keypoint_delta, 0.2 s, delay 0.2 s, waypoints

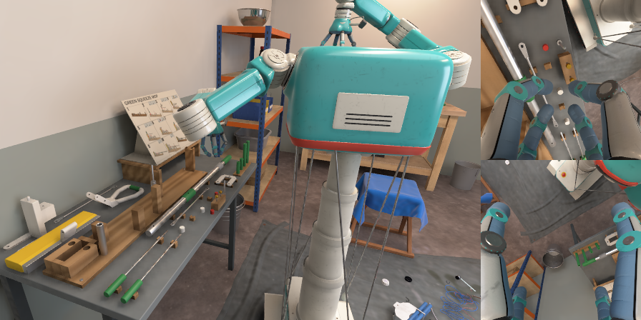R 384 5 1180, 0 100 0, -100 0 9, 126, tips 0 -73 123, 72 0 123, 0 72 123, -72 0 123. L -84 383 1017, 14 99 -10, 97 -11 20, 28, tips 0 20 123, 21 0 123, 0 -21 123, -21 0 123. Base. Camera 584, 2 37 93, 100 -4 0

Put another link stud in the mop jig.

R500500499499501501499501501i500500500m500500500r500500500 L523564515504496496514498498t500500500i500500500m500500500r499500501 B500500500
